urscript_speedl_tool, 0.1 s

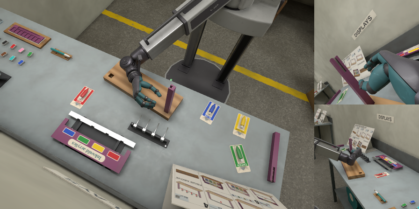R 28 684 380, 87 11 -48, -45 -22 -87, 37, tips 15 21 122, 21 73 123, 4 74 123, -13 74 119, -27 76 107. Base. Camera 820, 4 89 46, 100 -5 0

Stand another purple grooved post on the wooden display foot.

speedl(in_tool([0.032, 0.092, 0.021, 0.46, -0.42, -0.36]), a=5)
rq_move(151)
set_thumb([0.000, 0.000, 0.000])
set_index([0.000, 0.000, 0.000])
set_middle([0.000, 0.000, 0.000])
set_ring([0.000, 0.000, 0.000])
set_little([0.000, 0.000, 0.000])
set_base([0.000, 0.000, 0.00])
